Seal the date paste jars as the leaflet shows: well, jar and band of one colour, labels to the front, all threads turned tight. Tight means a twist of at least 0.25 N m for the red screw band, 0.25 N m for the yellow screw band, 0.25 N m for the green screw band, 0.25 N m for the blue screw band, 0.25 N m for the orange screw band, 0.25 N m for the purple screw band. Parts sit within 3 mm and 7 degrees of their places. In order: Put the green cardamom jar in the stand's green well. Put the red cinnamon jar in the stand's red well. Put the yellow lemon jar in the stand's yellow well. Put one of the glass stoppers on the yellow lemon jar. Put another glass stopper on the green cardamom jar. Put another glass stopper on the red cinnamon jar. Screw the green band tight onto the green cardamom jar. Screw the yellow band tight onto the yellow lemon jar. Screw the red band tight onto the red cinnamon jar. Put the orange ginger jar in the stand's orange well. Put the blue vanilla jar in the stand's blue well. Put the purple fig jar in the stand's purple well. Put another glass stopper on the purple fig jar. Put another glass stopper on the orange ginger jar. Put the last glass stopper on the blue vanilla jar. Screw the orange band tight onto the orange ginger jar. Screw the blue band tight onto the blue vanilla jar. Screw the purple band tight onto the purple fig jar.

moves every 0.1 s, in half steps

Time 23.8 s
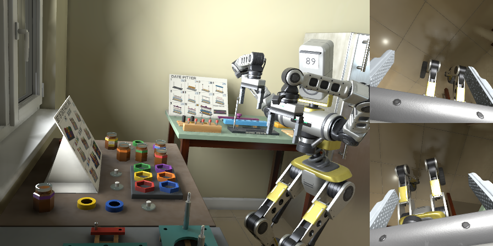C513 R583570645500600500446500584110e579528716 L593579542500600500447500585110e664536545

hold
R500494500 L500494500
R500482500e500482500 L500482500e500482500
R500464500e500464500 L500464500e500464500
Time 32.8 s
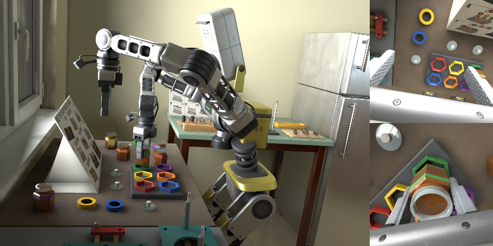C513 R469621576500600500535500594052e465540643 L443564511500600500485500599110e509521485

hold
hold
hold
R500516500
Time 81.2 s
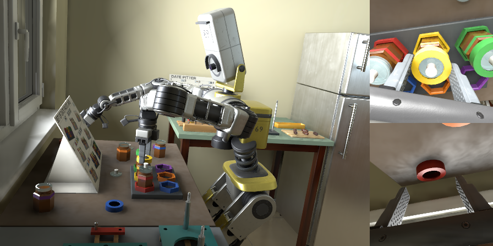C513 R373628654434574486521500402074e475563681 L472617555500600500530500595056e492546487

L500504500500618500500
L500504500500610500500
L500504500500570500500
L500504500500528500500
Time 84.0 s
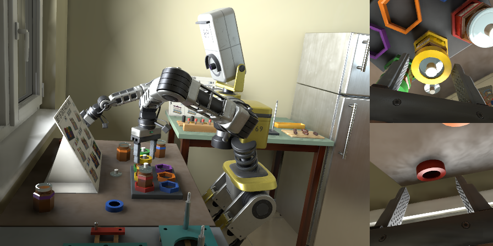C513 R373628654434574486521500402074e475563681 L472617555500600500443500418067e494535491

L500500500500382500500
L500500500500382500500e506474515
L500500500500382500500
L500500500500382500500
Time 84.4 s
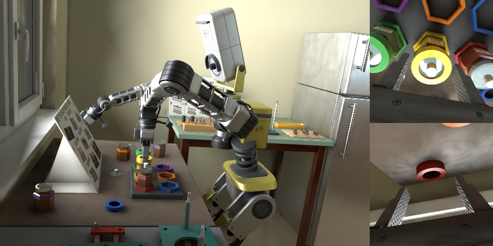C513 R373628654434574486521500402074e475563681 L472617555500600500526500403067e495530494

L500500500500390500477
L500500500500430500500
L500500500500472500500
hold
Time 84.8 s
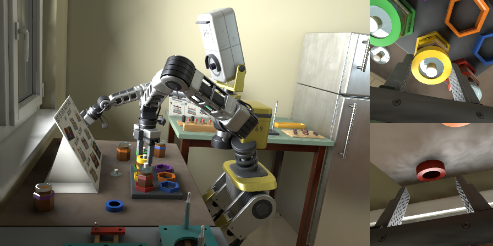C513 R373628654434574486521500402074e475563681 L472617555500600500564500423056e496527496

L500500500500508500500
L500500500500548500500
L500502500500590500500e494518492
L500502500500610500500
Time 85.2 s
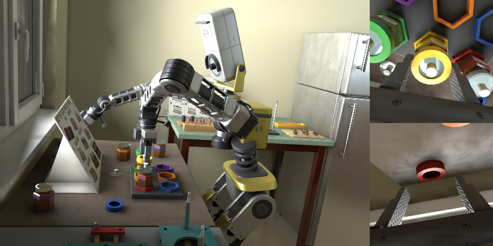C513 R373628654434574486521500402074e475563681 L472617555500600500525500403056e495529495

L500502500500612500500
L500502500500614500500
L500502500500614500500
L500502500500614500500e495518493
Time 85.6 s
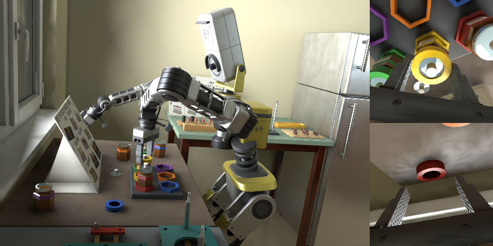C513 R373628654434574486521500402074e475563681 L472617555500600500446500416056e494535491

L500502500500614500500
L500502500500614500500
L500502500500614500500
L500502500500614500500e497516495
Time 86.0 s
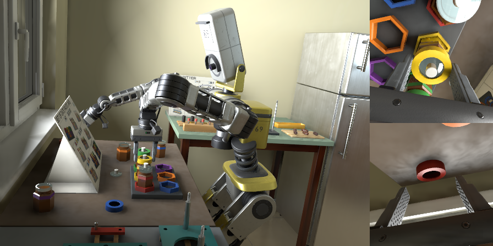C513 R373628654434574486521500402074e475563681 L472617555500600500401500484056e493539490

L500502500500614500500
L500502500500616500500
L500502500500616500500e497516495
L500502500500614500500
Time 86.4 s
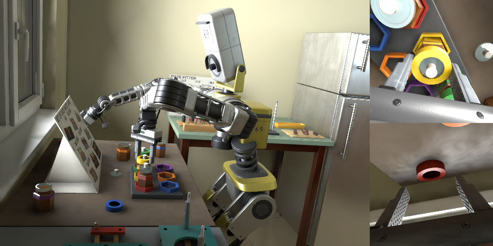C513 R373628654434574486521500402074e475564681 L472617555500600500422500563056e492542489

L500502500500614500500
L500502500500614500500e498514494
L498502501500614500500
L498504501500614500500e498510497
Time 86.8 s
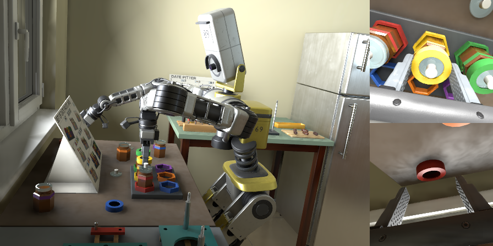C513 R373628654434574486521500402074e475563681 L472618555500600499494501600056e492545488

L498504501500614500500
L498504501500614500500
L498504501502608499500
L500502500502570499500
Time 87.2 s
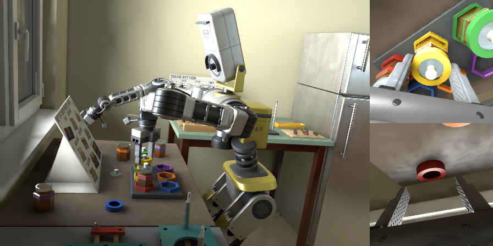C513 R373628654434574486521500402074e475563681 L472618555500600500565500576057e491548487

L502502499500530500500
hold
hold
L500502500500522500500e499496503
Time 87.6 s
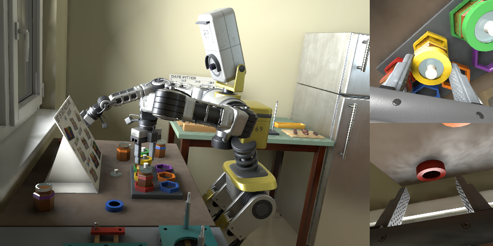C513 R373628654434574486521500402074e475563681 L472618555500600500569500572056e492549487

L500502500500538500500
L500502500500530500500
hold
hold
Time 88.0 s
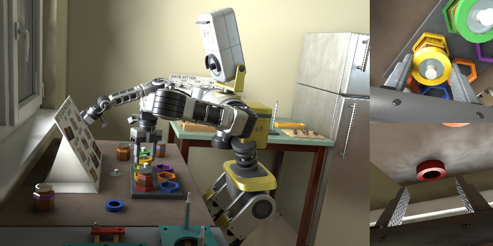C513 R373628654434574486521500402074e475563681 L472618555500600500580500559055e492549487

L500500500500520500500
L500500500500536500500
L500500500500530500500
hold
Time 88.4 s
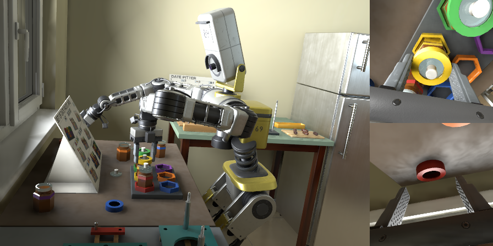C513 R373628654434574486521500402074e475563681 L472618555500600500588500547056e491549487

L500500500500508500500
hold
hold
R486516497 L500500500500506500513
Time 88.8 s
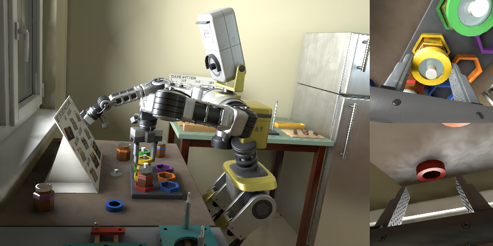C513 R373628654434574486521500402074e475563681 L472618555500600500588500547056e491549487

R471532493
R466540490
R468536493
R475528495
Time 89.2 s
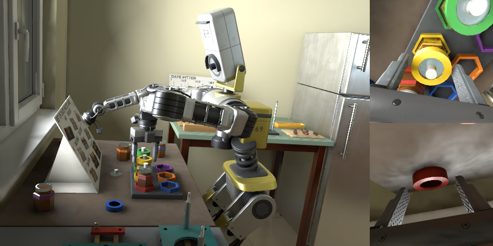C513 R366636653435574486521500402074e470571673 L472618555500600500590500544069e491549487

R483520497500500500470 L500496500500498500500
R492510498 L498474497500494500500
L490446490500486500500
L474430469500468500500
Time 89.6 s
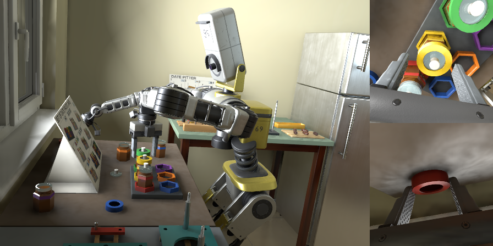C513 R365637652435574486521500402055e469574669 L471610553500600500586500551069e493547486

L456426450500448500500e532464476
L441432432500432500500e533468474
L430436424500424500500e530476477
L427442416500420500500e523482484
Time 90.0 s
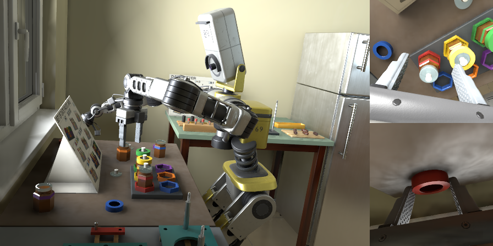C513 R365637652435574486521500402055e469574669 L458596538500600500550500587069e499541480

R503500501 L426446415500418500500e516484491
R518480505 L426450415500418500500e507484500
R540456509500496500500 L425450416498420501500
R562430508500486500500 L431454421498428501500
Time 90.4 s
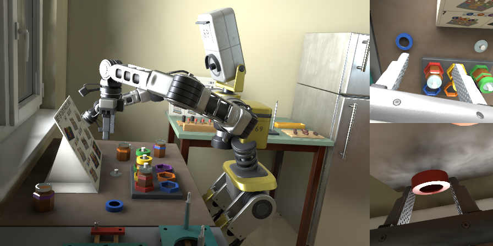C513 R370631653435574485523500403055e471569675 L442585521500600501493499600069e501537480

R580418500500472500500 L435458428498440501500
R592412485499460498500 L446466440498454501500
R599414468499454498500e569466569 L459474455498468501500
R602424444499448498500 L478486476498484501500
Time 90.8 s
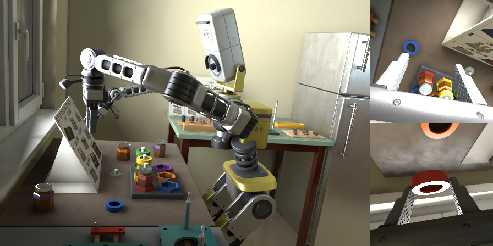C513 R390614649442574467549500413055e486560692 L432578509500600500462500593069e499536484

R601436425500446500500 L492496491
R599450407500442500500
R592464395499440498500 L498500501500500500500
R586478385499438498500
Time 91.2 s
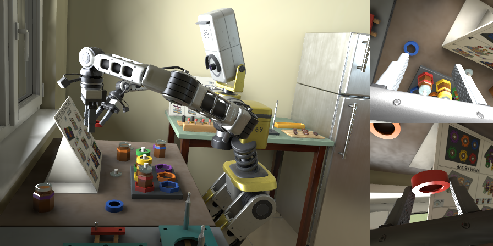C513 R410605629460575447580500440055e493558698 L431578509500600500462500592069e498536485

R582486380500438500500
R583488377500438500500e466490472
R582488380499436498500
R582490383499436498500
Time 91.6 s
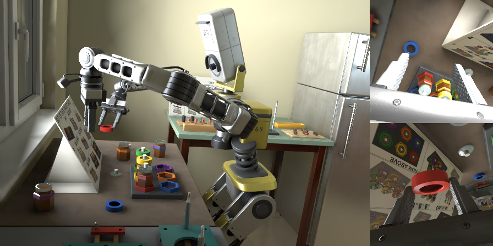C513 R427602604488575435598500482055e486557692 L431578509500600500462500592069e498536485

R580492384499438498500
R580490387500438500500
R580490387500438500500
R580492387500440500500e444498412
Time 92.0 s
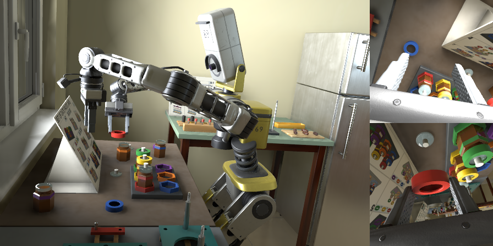C513 R444600579518575436596500528055e474557678 L431578509500600500462500592069e498536485

R579492389499442498500e448494400
R577490390499442498500
R576492392498444501500
R577496393498448501500
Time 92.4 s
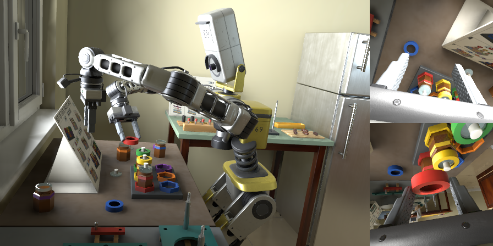C513 R460599556543575449576500565055e463557654 L431578509500600500462500592069e498536485

R575500394500452500500
R568510402500456500500
R561522412500462500500e506512382
R544534438500470500500
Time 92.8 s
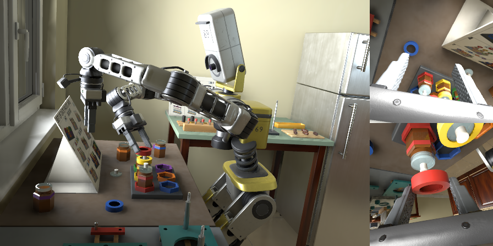C513 R474602536557575465552499585055e461560627 L431578509500600500462500592069e498536485

R529542461498478501500
R512530482
R504510495500498500500
R500500500500500500500
hold
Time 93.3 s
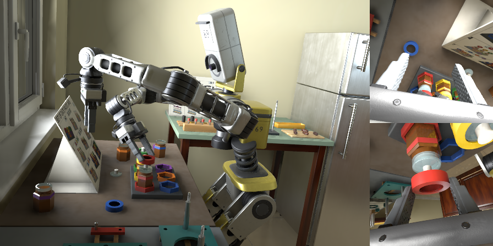C513 R477607533559574469546500589055e463563619 L431578509500600500462500592069e498536485

R498502501
R498516501
R498528501
R500530500
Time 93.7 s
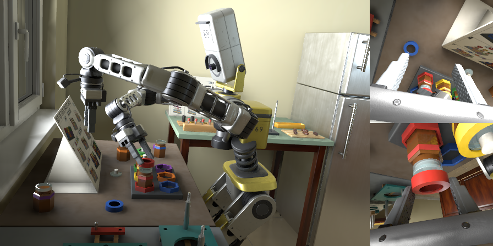C513 R476610533559574469546500589055e463565619 L431578509500600500462500592069e498536485

R500524500
R500518500
R500510500
R500504500
